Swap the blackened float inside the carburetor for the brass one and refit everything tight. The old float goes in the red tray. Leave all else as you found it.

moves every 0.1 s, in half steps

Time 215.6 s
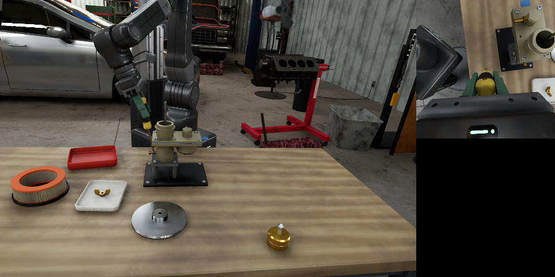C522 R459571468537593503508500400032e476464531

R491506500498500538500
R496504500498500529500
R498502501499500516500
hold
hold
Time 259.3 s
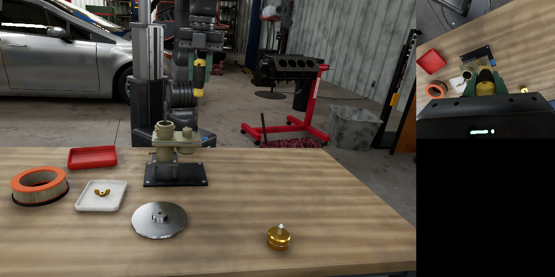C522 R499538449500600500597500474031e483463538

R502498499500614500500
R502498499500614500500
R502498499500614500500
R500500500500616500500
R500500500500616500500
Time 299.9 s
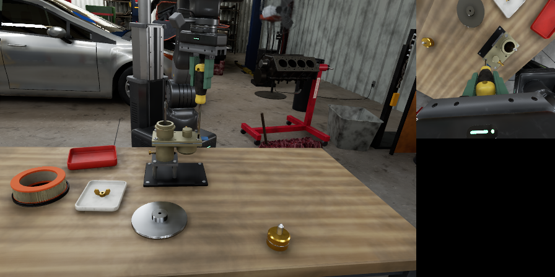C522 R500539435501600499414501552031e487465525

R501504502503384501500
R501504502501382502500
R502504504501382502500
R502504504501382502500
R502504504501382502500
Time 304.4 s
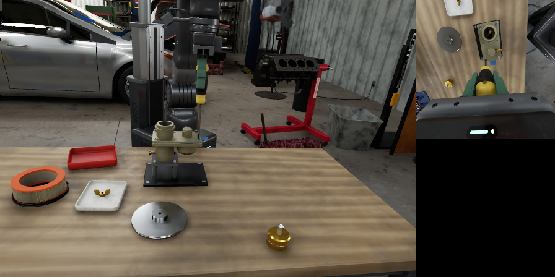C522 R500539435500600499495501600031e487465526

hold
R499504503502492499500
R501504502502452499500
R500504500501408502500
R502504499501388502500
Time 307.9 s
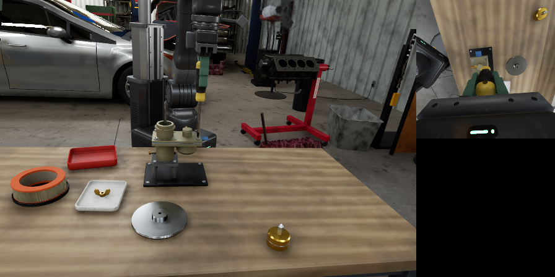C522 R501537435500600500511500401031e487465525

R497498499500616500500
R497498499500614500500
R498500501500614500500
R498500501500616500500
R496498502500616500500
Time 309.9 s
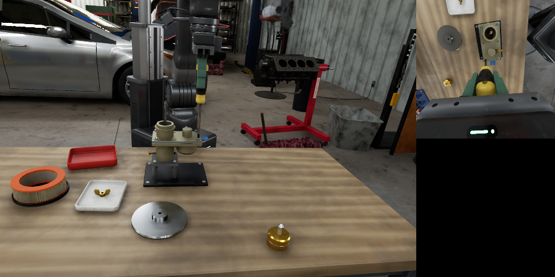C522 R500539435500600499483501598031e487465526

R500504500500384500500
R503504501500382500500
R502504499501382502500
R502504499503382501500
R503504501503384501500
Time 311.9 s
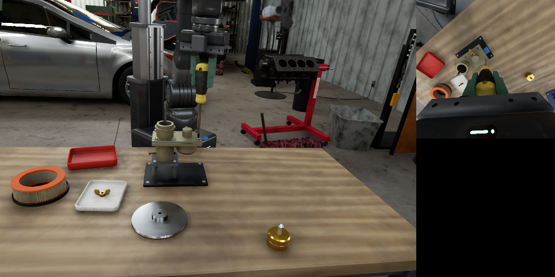C522 R501538436500600500597500474031e487465526

R496496502500430500500
R499490503498480501500
R501490502498542501500
R503494501500590500500
R502498499500610500500
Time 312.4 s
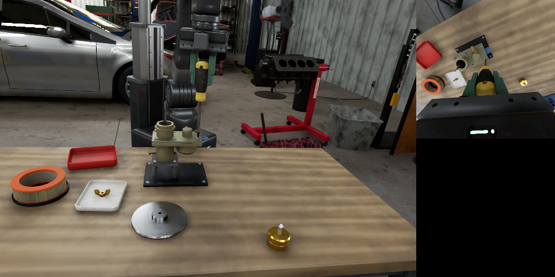C522 R501537436500600500596500471031e487465526

R502498499500614500500
R502498499500614500500
R502498499500614500500
R500500500500616500500
R500500500500616500500
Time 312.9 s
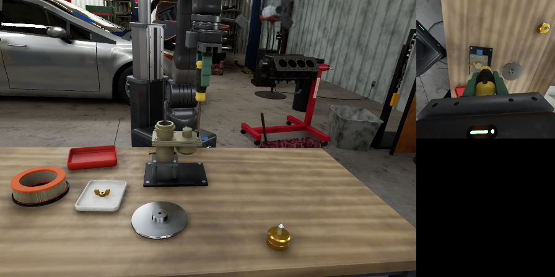C522 R501537435500600500521500402031e487465525

R500498500500614500500
R500498500500614500500
R497498499500616500500
R496498500500616500500
R496498502500616500500
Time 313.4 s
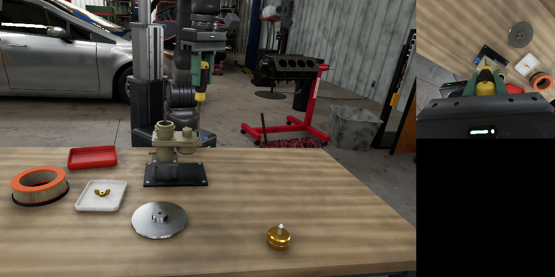C522 R500537434500600500424500435031e487465525

R499500503500614500500
R499500503500614500500
R497498504500616500500
R497498504500616500500
R497498504500614500500
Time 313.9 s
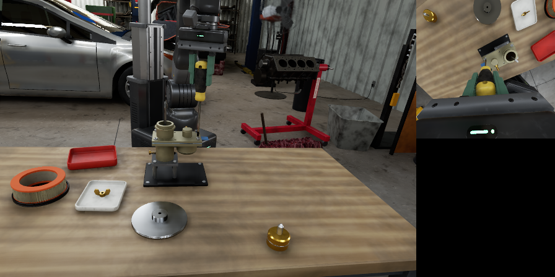C522 R500537435500600500403500525031e487465525

R499498503500614500500
R500498504500616500500
R500498504500616500500
R500500504498608501500
R500506504498568501500
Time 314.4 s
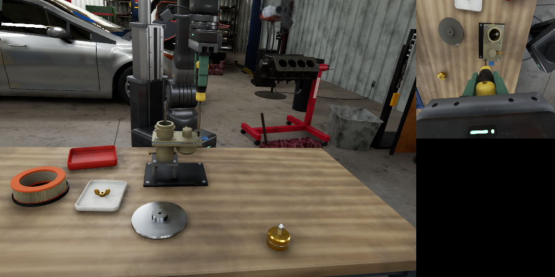C522 R500537435500600500475500597031e487465526

R502512504
R501508502500504500500
hold
hold
R500504500502452499500
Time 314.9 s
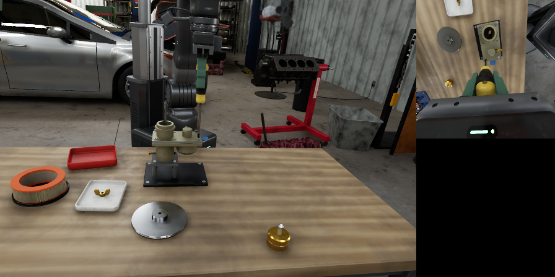C522 R500538435500600499495501600031e487465526

R500504500502404499500
R500504500500384500500
R501504502500382500500
R502504499501382502500
R502504499503384501500
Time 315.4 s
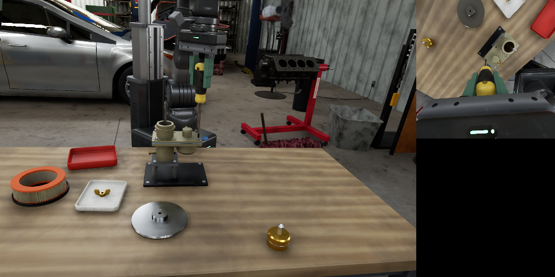C522 R500538435501600499414501552031e487465526

R503504501503384501500
R501504502501382502500
R502504504501382502500
R502504504501382502500
R502504504501382502500
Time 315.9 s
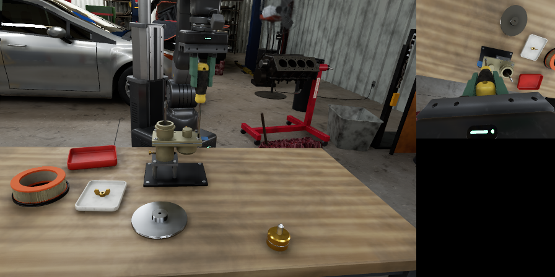C522 R501538434501600499414501450031e487465525

R502504504501382502500
R502504504501384502500
R502504504501384502500
R500504504501382502500
R499504503501382502500
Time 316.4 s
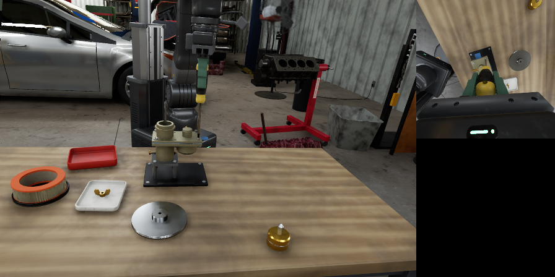C522 R501538435501600500492500400031e487465525

R497504504501382502500
R497504504499382503500
R497504504498384501500
R497504504498384501500
R497504504500382500500
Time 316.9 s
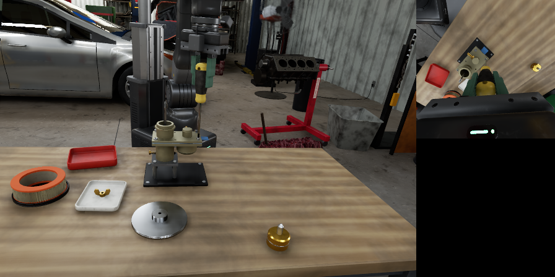C522 R501538436500600500589500454031e487465526

R498502501498390501500
R498496501500430500500
R500490500500480500500
R501490502498542501500
R503494501498590501500
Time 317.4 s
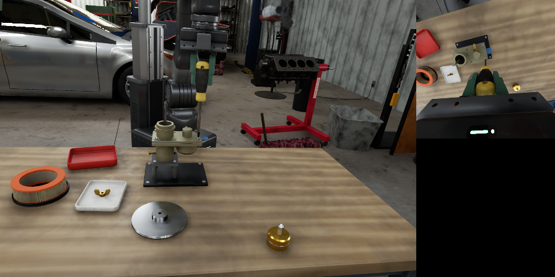C522 R501537435500600500600500499031e487465526

R503498501500610500500
R502498499502614499500
R500498500500616500500
R500500500500616500500
R500500500500614500500
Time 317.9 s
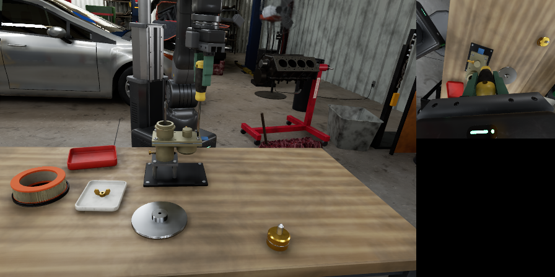C522 R501537435500600500541500409031e487465526

R499498498500614500500
R499498498500616500500
R500498500500616500500
R498498501500614500500
R498498501500614500500
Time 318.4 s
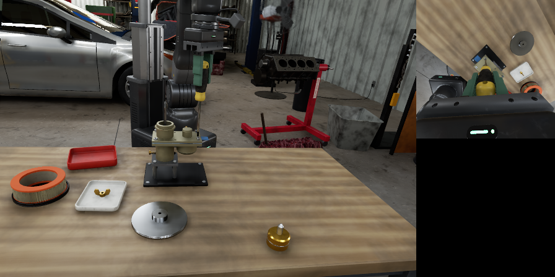C522 R501537434500600500440500420031e487465525

R498500501500616500500
R498500501500616500500
R497498504500614500500
R497498504500614500500
R497498504500616500500
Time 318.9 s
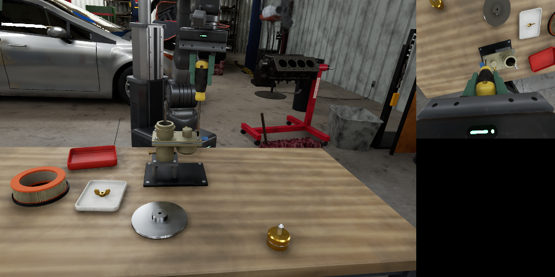C522 R500537434500600500401500514031e487465525

R499498503500616500500
R500498504500616500500
R500498504499614498500
R500500504500614500500
R500500504500608500500
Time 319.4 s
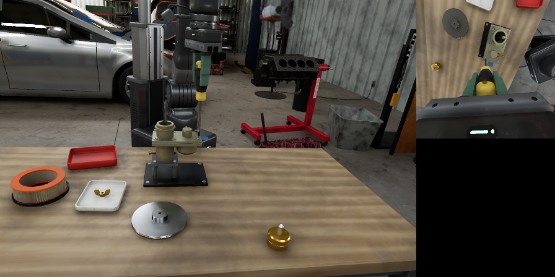C522 R500537435501600500455500589031e487465526

R500506504498568501500
R500510504498524501500
R501508502500504500500
hold
hold
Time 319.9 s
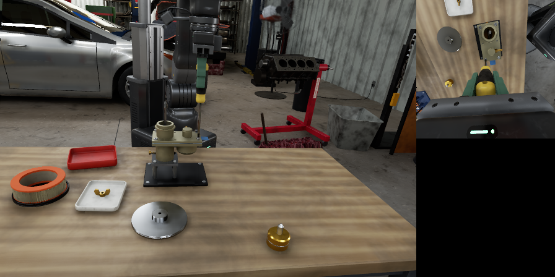C522 R500538435500600499495501600031e487465526

hold
R501504502500452500500
R500504500500404500500
R500504500502384499500
R502504499503384501500
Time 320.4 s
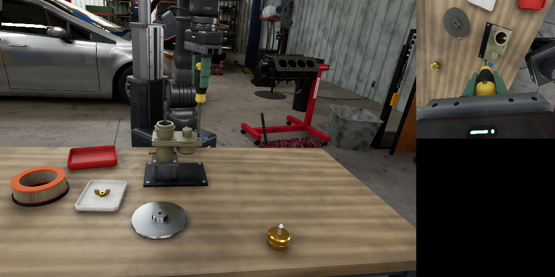C522 R500538435500600499453501588031e487465526

R502504499501384502500
R503504501501382502500
R501504502502382499500
R501504502503382501500
R503504501501382502500
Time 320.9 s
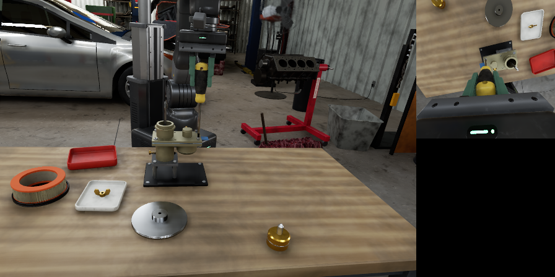C522 R500538434501600499400501490031e487465525

R504504503501382502500
R502504504501384502500
R502504504501384502500
R502504504501382502500
R499504503501382502500
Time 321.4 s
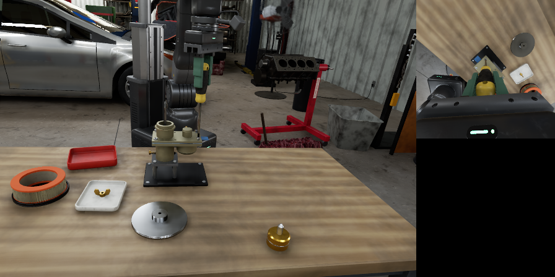C522 R501538435501600500461500408031e487465525

R499504503501382502500
R500504504501382502500
R500504504499382503500
R498504505498384501500
R497504504500384500500
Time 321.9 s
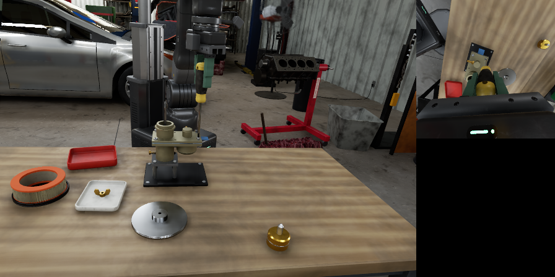C522 R501538435500600500562500421031e487465526

R496504502501382502500
R498504501501382502500
R496502502498390501500
R499496503498430501500
R498490501500482500500
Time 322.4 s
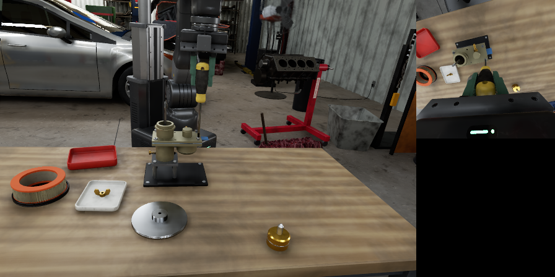C522 R501538436500600500600500503031e487465526

R500490500500542500500
R503494501500590500500
R503498501500610500500
R502498499500614500500
R502500499500614500500
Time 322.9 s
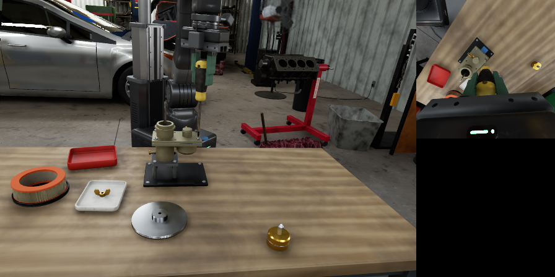C522 R501537435500600500575500434031e487465526

R500498500500614500500
R500498500501616502500
R500498500501616502500
R500500500500614500500
R499498498500614500500
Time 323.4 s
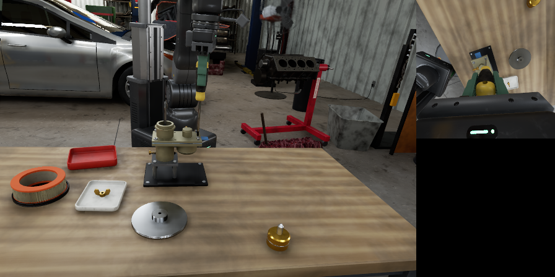C522 R501537435500600501489501401031e487465525

R497498499500616500500
R498500501500616500500
R497500504500616500500
R496498502500614500500
R496498502500614500500
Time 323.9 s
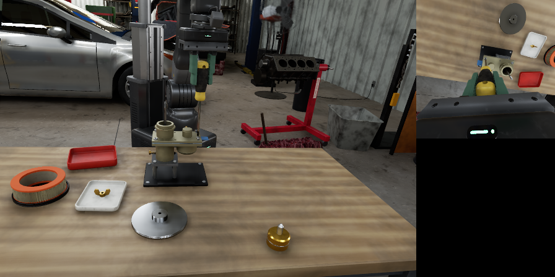C522 R500537434500600501404501472031e487465525

R499498503500616500500
R500498504500616500500
R500498504500614500500
R497498504500614500500
R497498504500616500500
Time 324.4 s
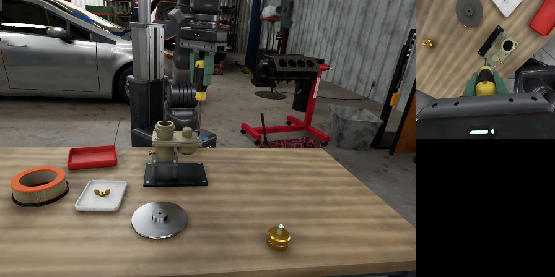C522 R500537435501600500429500571031e487465525

R500498504500616500500
R500500504500608500500
R502506504500568500500
R501512502
R501510502
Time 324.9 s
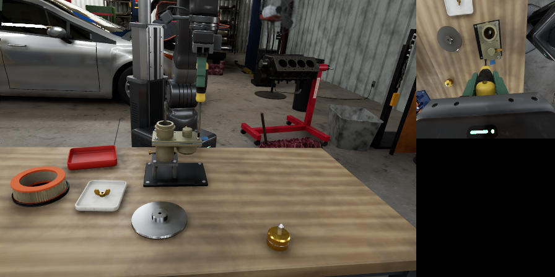C522 R500538435500600500495500600031e487465526

R502504504500500500500
hold
hold
R500504500502454499500
R500504500502408499500
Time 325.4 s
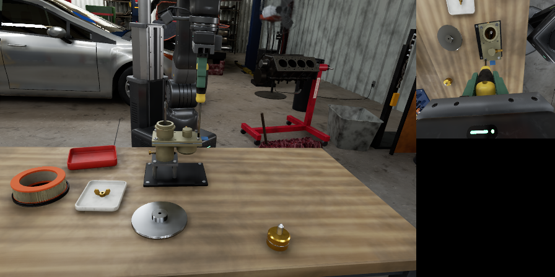C522 R500538435500600499483501598031e487465526

R500504500500390500500
R500504500500388500500
R502504499501388502500
R502504499501388502500
R503504501501388502500
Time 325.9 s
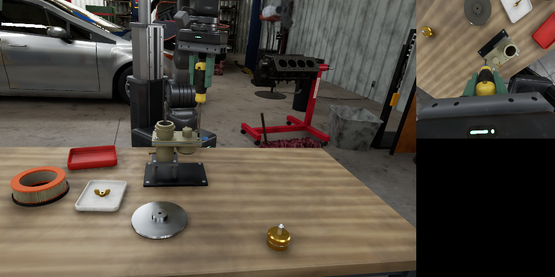C522 R500538434501600499407501537031e487465525

R501504502501388502500
R501504502501388502500
R501504502501388502500
R501504502501388502500
R502504504501388502500
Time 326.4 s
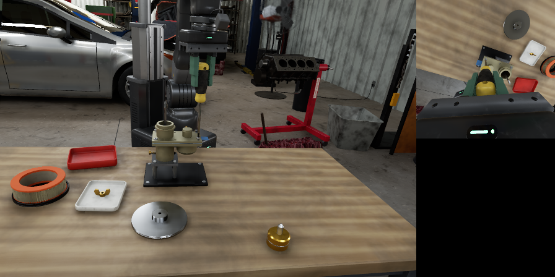C522 R501538434501600500420501440031e487465525

R502504504501388502500
R502504504501388502500
R499504503501388502500
R499504503501388502500
R500504504501388502500
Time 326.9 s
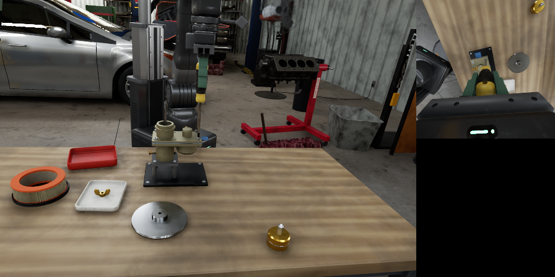C522 R501538435501600500509500400031e487465525

R500504504499388503500
R497504504498388501500
R497504504500388500500
R497504504500388500500
R499502503500394500500
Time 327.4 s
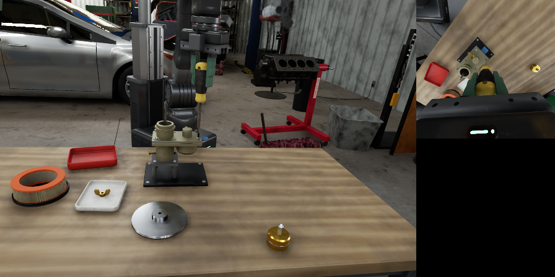C522 R501538435500600500585500447031e487465526

R499496503500432500500
R501488502500482500500
R500478500500544500500
R500474500500594500500
R502472499500616500500
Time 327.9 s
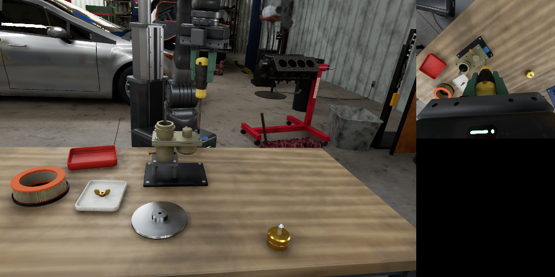C522 R501534435500600500587500451031e487465526

R502472499501618502500
R502472499501618502500
R497474499500620500500
R490478498500620500500
R479484497500620500500
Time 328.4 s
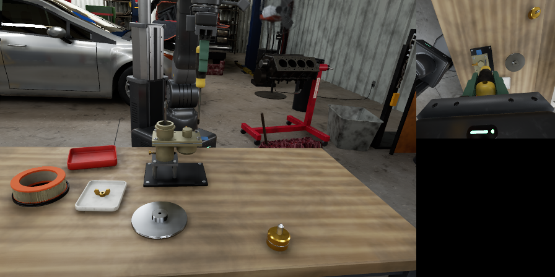C522 R500528435500600500506500400031e487465526

R464492495500620500500
R455496495500618500500
R451498494501618502500
R449498495501620502500
R449500495500620500500
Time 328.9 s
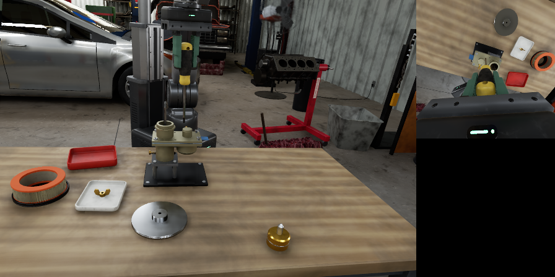C522 R488527433500600501408501460031e485465525

R450500497498620501500
R450498497499620503500
R452498496500618500500
R454500497500618500500
R457502498500620500500
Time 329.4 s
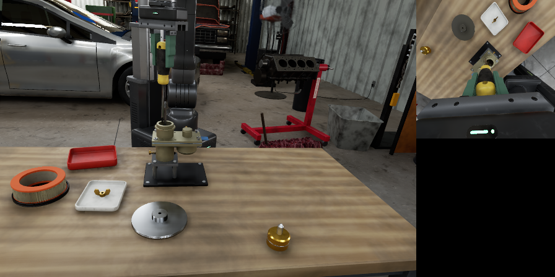C522 R475527431501600500424500564031e483465523

R470508501498620501500
R486514502498618501500
R498518505500618500500
R501520506500620500500
R502520504500620500500
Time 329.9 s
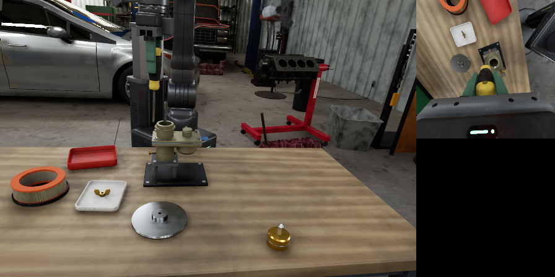C522 R471531431500600500524500597031e482465523

R504522505500620500500
R504526503500620500500
R504526503500610500500
R504516503500570500500
hold
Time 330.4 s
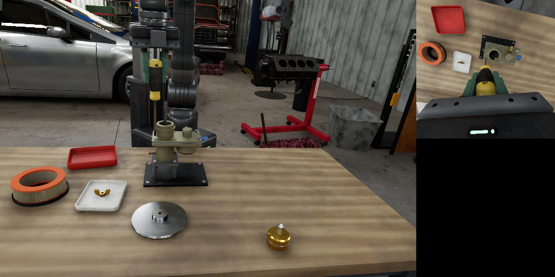C522 R471537432500600500593500536031e482465523

R501498502498504501500
hold
R501498502500500500500
hold
R503500501
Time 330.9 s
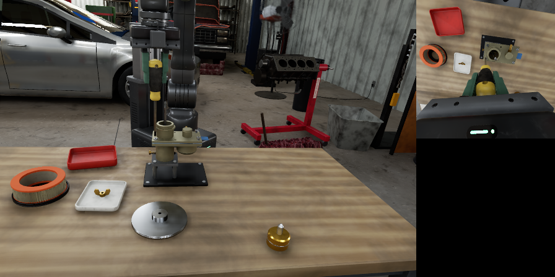C522 R471537432500600500594500534031e482465523

R504504498
R504510498
R503512501501492502500
R501512502500452500500
R501512502502408499500
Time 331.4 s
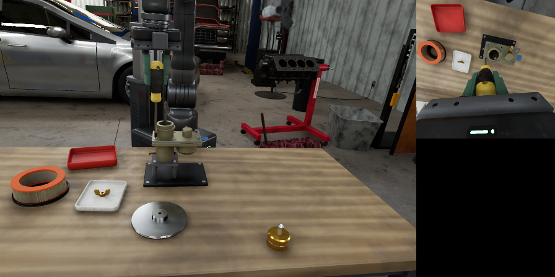C522 R472538431500600499588501547031e482465522

R499512503502386499500
R499512503501380502500
R499512503500380500500
R501512502500380500500
R501512502500380500500
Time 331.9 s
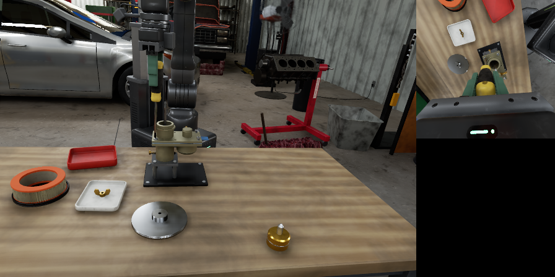C522 R472538432500600500500500600031e482465523

R500510500501380502500
R498510501500380500500
R498510501500380500500
R500510500500380500500
R500510500500380500500
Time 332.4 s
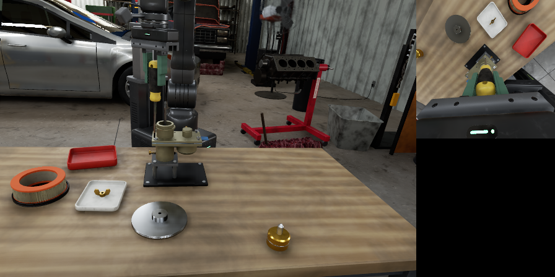C522 R471538432500600499411500545031e482465523

R500510500500380500500
R500510500500380500500
R502510499500380500500
R502510499502382499500
R503510501503382501500
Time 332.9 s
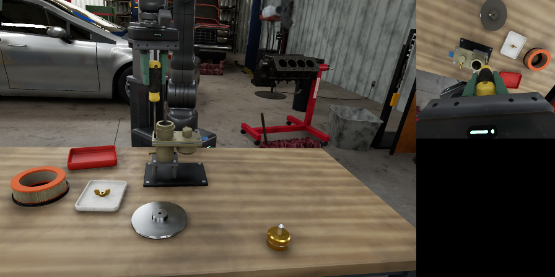C522 R471538431501600499419500441031e482465522

R503510501500380500500
R501510502500380500500
R501510502503380501500
R503510501503380501500
R503510501503380501500
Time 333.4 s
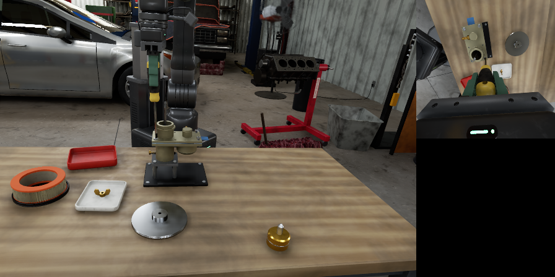C522 R471538431501600499505499400031e482465522

R502510504503380501500
R502510504501380502500
R502512504501380502500
R501510502503388501500
R501504502503430501500
